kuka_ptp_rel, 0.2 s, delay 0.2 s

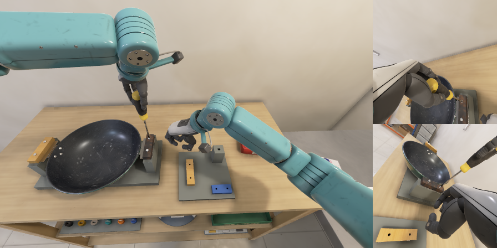R joints 54 19 -52 107 51 -79 3, 457 1 142, 0 0 -100, 49 87 0, 6, tips 17 32 106, 18 63 108, 6 43 75. L joints 114 23 -97 101 73 -102 114, 516 118 295, -1 -1 -100, -77 -64 1, 23, tips 15 -26 124, 24 -64 126, 6 -63 125. Torso joints 318. Base. Head -3 46. Camera 145 -4 575, 70 -4 -72, -5 -100 0

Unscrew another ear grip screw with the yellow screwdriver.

R: PTP_REL {A1 -0.07, A2 0.04, A3 -0.02, A4 0.09, A5 -0.06, A6 0.02, A7 0.04}
R: GRIP(6.1)
L: PTP_REL {A1 0.85, A2 -7.01, A3 -6.42, A4 -14.41, A5 14.35, A6 -3.96, A7 14.25}
L: GRIP(7.7)
